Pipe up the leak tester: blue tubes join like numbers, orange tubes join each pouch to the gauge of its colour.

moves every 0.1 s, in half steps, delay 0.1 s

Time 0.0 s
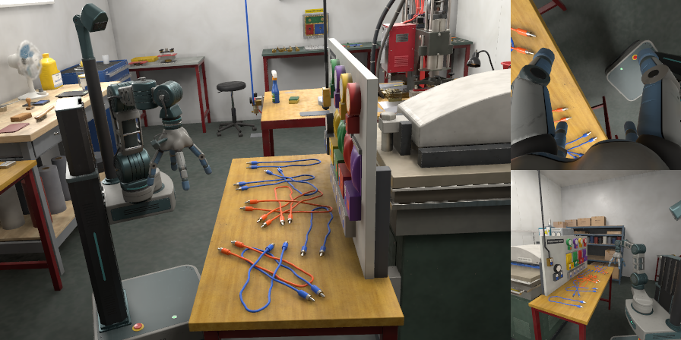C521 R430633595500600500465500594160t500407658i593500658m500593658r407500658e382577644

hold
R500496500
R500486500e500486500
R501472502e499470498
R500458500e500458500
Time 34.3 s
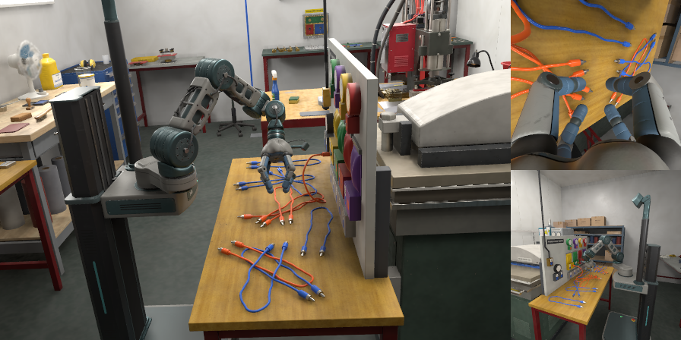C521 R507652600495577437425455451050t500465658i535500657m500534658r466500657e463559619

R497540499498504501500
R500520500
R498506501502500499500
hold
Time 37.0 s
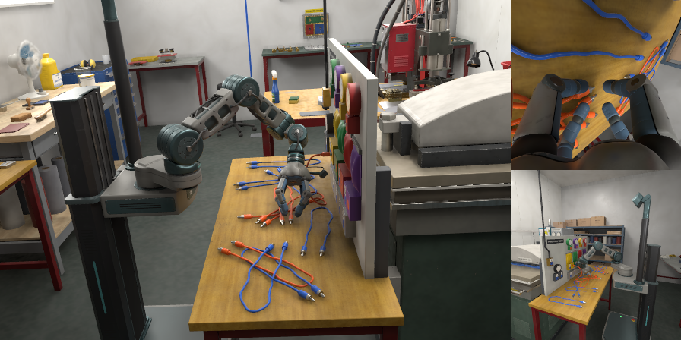C521 R517669594485574434433443452038t500471658i529500657m500528657r471500657e482575624

R499510503500488500500t500504499i494500498m500494498r506500498
R498514501500490500500t500511495i483500492m500483492r517500492
R498514501t500501500i500500501m500499500r500500501
R500510500500498500500t500498501i504500502m500503502r497500502
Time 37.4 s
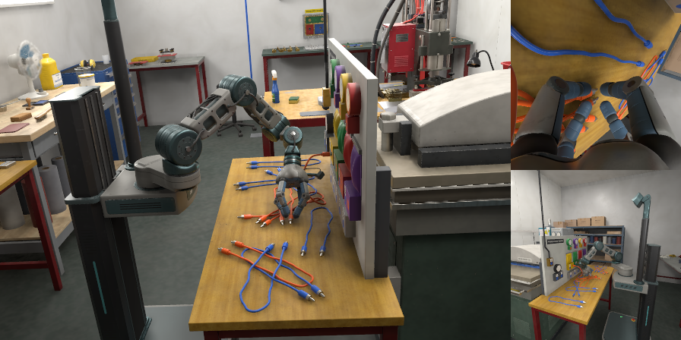C521 R517672594491573433438443446017t500481655i517500654m500517654r483500654e480575625

Rt500494503r492500504
Rt500495502r494500503
Rt500503501i496500501m500497501r501500502
Rt500505500r503500501
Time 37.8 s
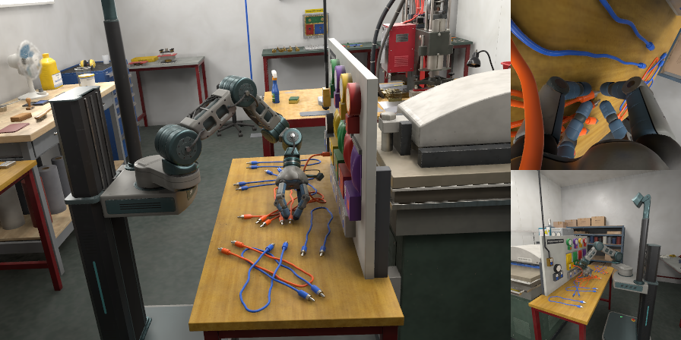C521 R517673594491573433438443446027t500477657i523500657m500523657r479500657e480575625

Rt500501500i495500500m500495500r499500500
Ri494500499m500495500r499500499
Ri494500499m500495500
Rm500495500
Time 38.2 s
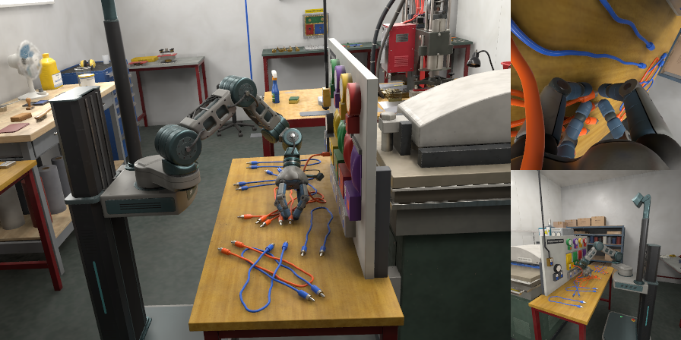C521 R517673594491574433438443446022t500478658i518500658m500518657r477500658e480575625

Ri496500500m500495500
Ri496500501m500495500
Ri496500501m500495500
Ri495500500m500495500
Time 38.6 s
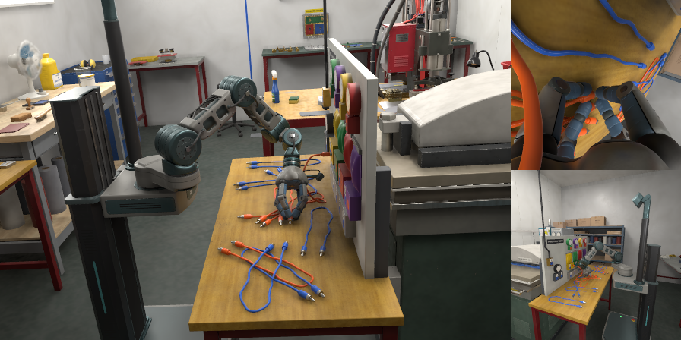C521 R517673594491574433438443446016t500478658i513500657m500513658r477500657e480575625

Ri494500499m500494499
Rt500508497i487500493m500487493r512500495
Rt500524486i465500473m500465473r535500478
Rt500536474i451500448m500451448r550500457
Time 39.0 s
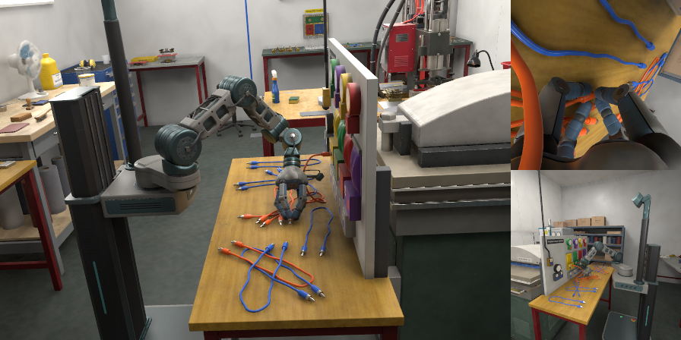C521 R517673594491574433438443446013t500478657i510500659m500510659r478500657e480575625

Rt500537470i450500441m500450441r551500450
Rt500533475i451500446m500451446r547500456
R500502500t500528480i456500456m500455456r543500464
Rt500524485i461500465m500461465r537500472
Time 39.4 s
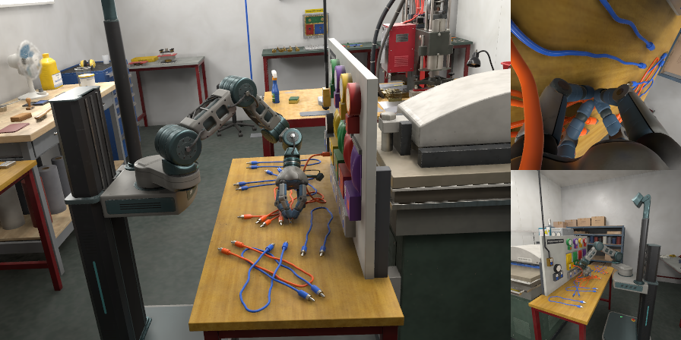C521 R517673594491574433438443446005t500484654i507500656m500508657r483500655e480575625

Rt500519489i467500473m500466473r531500479
Rt500515492i472500479m500472479r525500484
Rt500517490i469500476m500469476r528500482
Rt500521487i464500470m500464470r533500477
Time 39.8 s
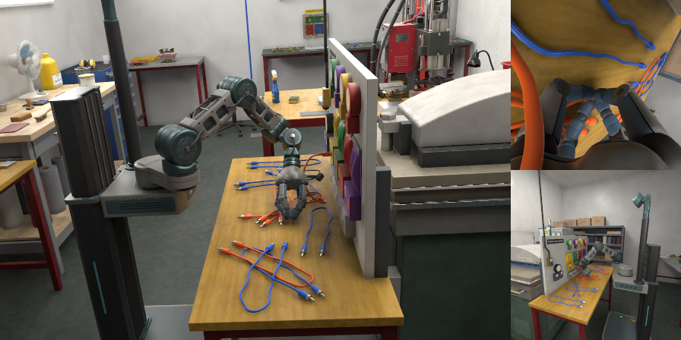C521 R517673594491574433438443446006t500484655i508500657m500508657r483500655e480575625

R500500500t500525484i459500464m500459464r538500471
R500498500t500528481i456500457m500455457r542500465
hold
R499498498t500523485i461500466m500461466r536500473
